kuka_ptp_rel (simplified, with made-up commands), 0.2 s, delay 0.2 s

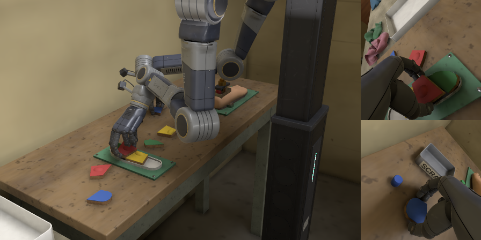R joints -21 28 -14 58 -28 -98 109, 491 -111 18, 0 0 -100, 23 -97 0, 53, tips 15 12 125, 24 80 125, 6 80 126, -10 40 66, -22 39 59. L joints 89 8 -116 96 -29 -107 108, 348 231 37, -1 1 -100, -6 -100 -1, 52, tips 15 -13 124, 24 -80 126, 7 -79 126, -10 -42 56, -22 -42 51. Torso joints 735. Base. Camera -420 1028 645, 52 -74 -42, -82 -57 -2

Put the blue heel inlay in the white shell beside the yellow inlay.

R: PTP_REL {A1 -0.01, A2 0.05, A3 0.00, A4 -0.07, A5 0.01, A6 0.01, A7 0.00}
R: GRIP(39.5)
R: SET_thumb({thumb_x 0.1, thumb_y 2.5, thumb_z 0.0})
R: SET_index({index_x 0.0, index_y -3.2, index_z 0.0})
R: SET_middle({middle_x 0.0, middle_y -3.6, middle_z 0.0})
L: PTP_REL {A1 -0.05, A2 -0.16, A3 0.24, A4 -0.40, A5 -0.13, A6 0.37, A7 -0.04}
L: GRIP(37.3)
